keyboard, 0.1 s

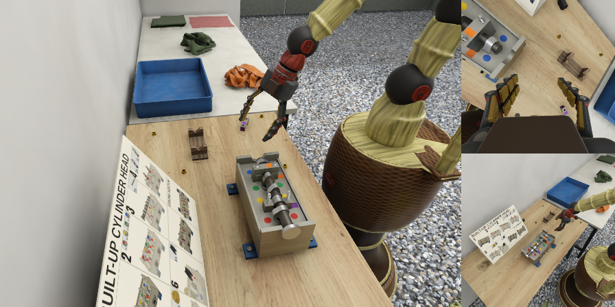R 84 503 762, -39 92 -5, -74 -28 61, 91. Base. Camera 659, 1 63 78, 100 -1 0

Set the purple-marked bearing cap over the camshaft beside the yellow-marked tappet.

> a2 f7 w20 k1 e6
